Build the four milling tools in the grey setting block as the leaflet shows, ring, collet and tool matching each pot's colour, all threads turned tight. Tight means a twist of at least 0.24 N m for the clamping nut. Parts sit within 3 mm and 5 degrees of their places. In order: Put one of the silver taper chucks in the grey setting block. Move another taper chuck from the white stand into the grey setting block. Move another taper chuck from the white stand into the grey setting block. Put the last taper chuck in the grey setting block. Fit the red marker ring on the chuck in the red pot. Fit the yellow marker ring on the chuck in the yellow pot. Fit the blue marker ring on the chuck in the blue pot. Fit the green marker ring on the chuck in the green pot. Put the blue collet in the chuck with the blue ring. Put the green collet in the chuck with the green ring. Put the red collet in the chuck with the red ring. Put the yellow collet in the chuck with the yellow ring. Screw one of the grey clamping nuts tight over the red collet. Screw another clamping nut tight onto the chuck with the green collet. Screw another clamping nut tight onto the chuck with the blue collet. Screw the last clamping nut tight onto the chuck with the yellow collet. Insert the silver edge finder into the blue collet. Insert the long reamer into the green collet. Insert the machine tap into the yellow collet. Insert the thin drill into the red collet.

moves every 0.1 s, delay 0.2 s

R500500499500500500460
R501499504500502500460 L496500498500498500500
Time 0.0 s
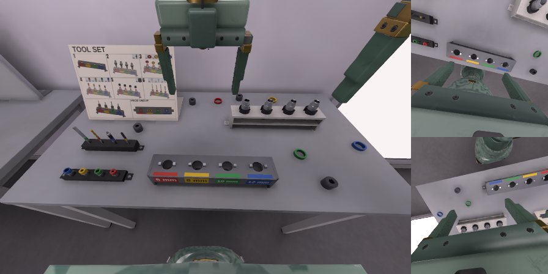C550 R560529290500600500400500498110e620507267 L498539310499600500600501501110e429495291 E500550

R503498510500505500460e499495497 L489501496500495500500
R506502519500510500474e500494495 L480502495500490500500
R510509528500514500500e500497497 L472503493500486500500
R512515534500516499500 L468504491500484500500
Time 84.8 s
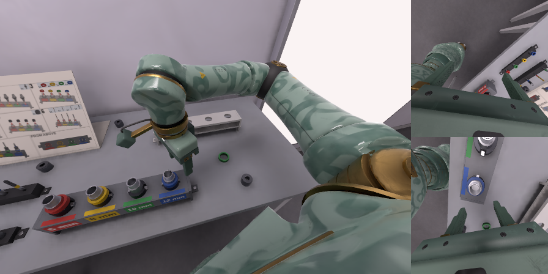C546 R485581304500600501433499574062e544541341 L386554218499600499428500570110e384535155 E466546

R537521530500496500500
R537522529500496500500
R536523528500495500500
R533524525500495499500
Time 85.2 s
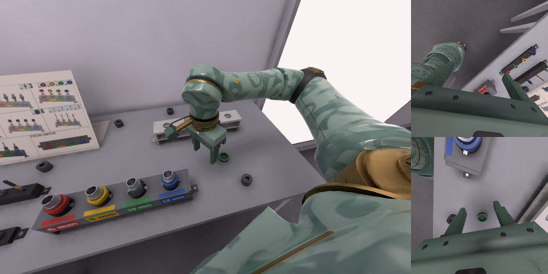C546 R501589317500600501428499570062e569545339 L386553218499600499428500570110e384535155 E466546

R528523522500496500500
R519520516
R512516509500498500500
R505509503
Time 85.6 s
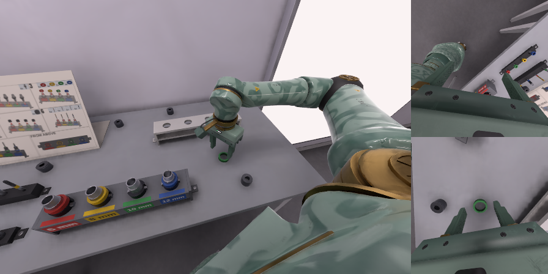C546 R514600328500600500424500564062e586547332 L386553218499600499428500570110e384535155 E466546

hold
R500499500
hold
R500500500
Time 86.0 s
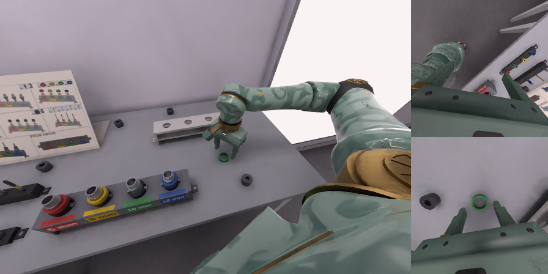C546 R517604330499600500422500563062e590548330 L386553218499600499428500570110e384535155 E466546

R500506500
R500513500501500500500
R500516500
R500515499
R500511499
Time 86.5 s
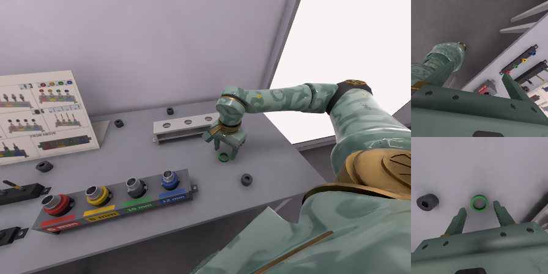C546 R517606331500600500422500563062e589549330 L386553218499600499428500570110e384535155 E466546

R500505500
R500501500
hold
R500500500500500500460
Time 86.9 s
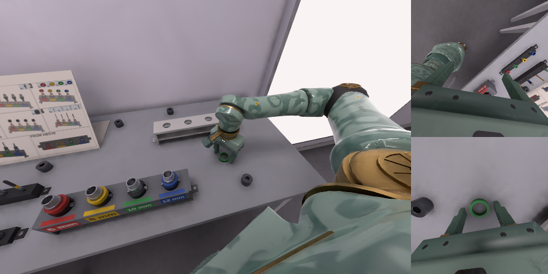C546 R517612331500600501422499563062e589550330 L386553218499600499428500570110e384535155 E466546

R500500500500500500460
R500500500500500500460
R500499499500500500490
R500499499500500500490
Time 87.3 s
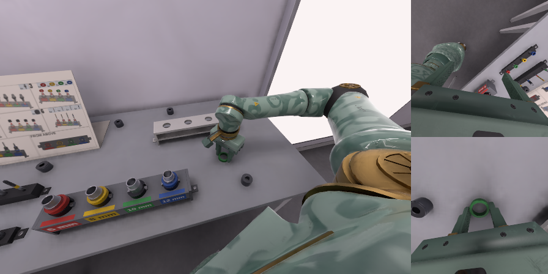C546 R517612331500600501422499563041e589550330 L386553218499600499428500570110e384535155 E466546

R500499500500500500490
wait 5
R499491499
R496481497
R488472492501500501500
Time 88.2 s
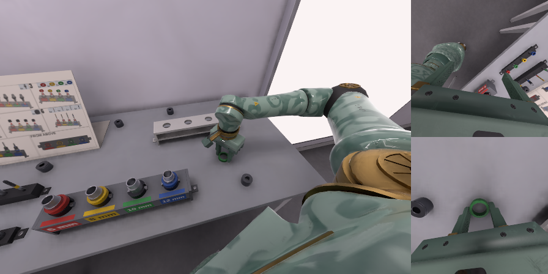C546 R517612331500600501422499563041e589550330 L386553218499600499428500570110e384535155 E466546

R478468486501500502500
R470466481501500502500
R467467479501500501500
R465468477501500501500
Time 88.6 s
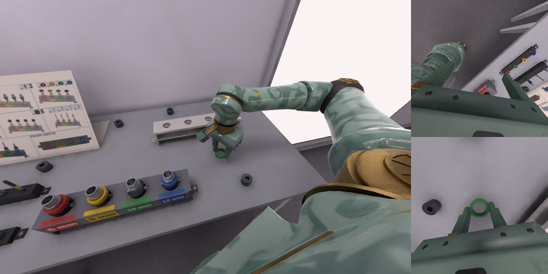C546 R512601327498600502422497563041e585548333 L386553218499600499428500570110e384535155 E466546

R463469476501500502500
R463471476501500502500
R462472475501500502500
R460474474501500502500
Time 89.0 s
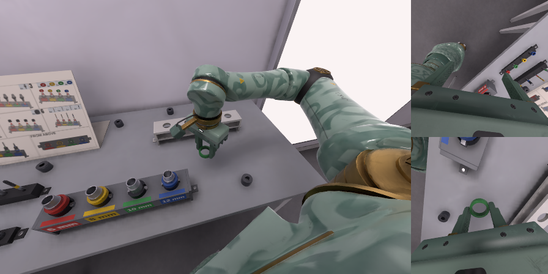C546 R497587318496600504423495563041e567543339 L386553218499600499428500570110e384535155 E466546

R460476474501500502500
R460478474501500502500
R460481474502500502500
R459485473502500503500e450491487
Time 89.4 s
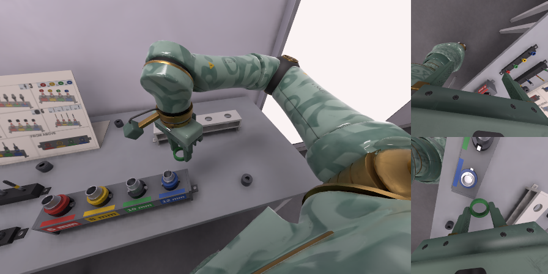C546 R481576307494600506423492563041e544537341 L386554218499600499428500570110e384535155 E466546

R458489473e452494484
R461500475501500502500e458500484
R468511479501500502500
R480517487501499502500
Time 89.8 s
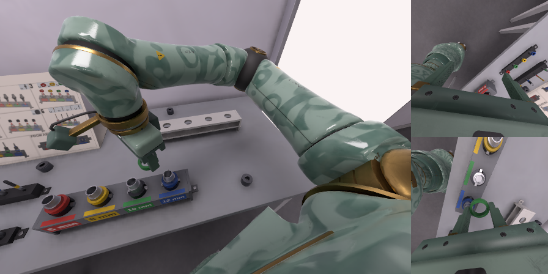C546 R463570295492599508423489563041e522532335 L386554218499600499428500570110e384535155 E466546

R492517495
R498511499500500502500
hold
hold
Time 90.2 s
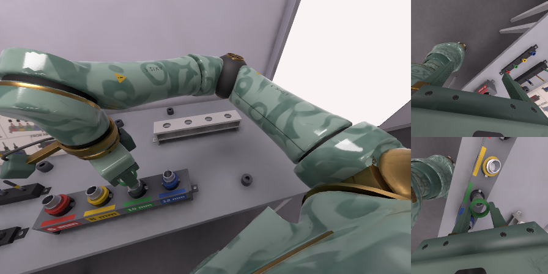C546 R454574289491599509423487562041e512535331 L386554218499600499428500570110e384535155 E466546

R501500500
R501501500
R501506500
R501511501
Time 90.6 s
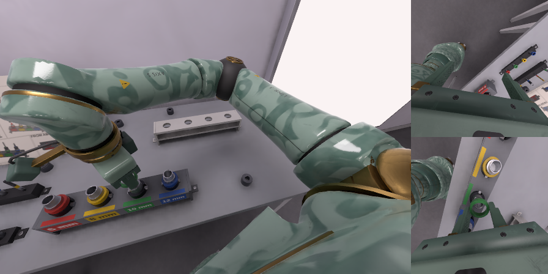C546 R453576289489599509423486563041e513536331 L386554218499600499428500570110e384535155 E466546

R501515501
R501515500
R501512500
R500507500
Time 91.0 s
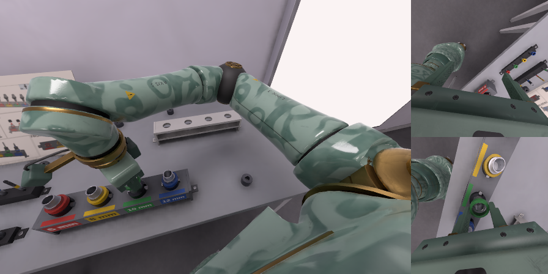C546 R454580290489599509423486563041e513539331 L386554218499600499428500570110e384535155 E466546

R500504500
R500502500
R500500501500500499500
R500500501
